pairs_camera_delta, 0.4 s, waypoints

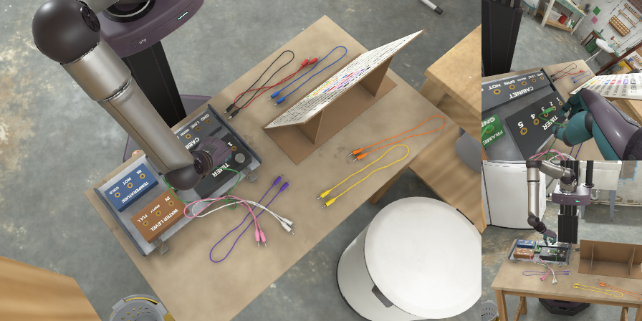R -78 5 1116, 4 40 92, 40 -85 35, 11, tips 15 28 124, 15 65 125, 6 43 74, -10 40 66, -21 40 59. Base. Camera 1149, -5 -38 -92

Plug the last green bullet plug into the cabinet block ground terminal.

position x=-9 y=+22 z=-16 rotation rx=-28.0 ry=-9.3 rz=+0.5 grip=+1 thumb thumb_x=+0 thumb_y=+0 thumb_z=+0 index index_x=-1 index_y=+0 index_z=+0 middle middle_x=+0 middle_y=+0 middle_z=+0 ring ring_x=+0 ring_y=+0 ring_z=-1 little little_x=+1 little_y=+0 little_z=-1 | base forward=+0 left=+0 turn_left=+0.0
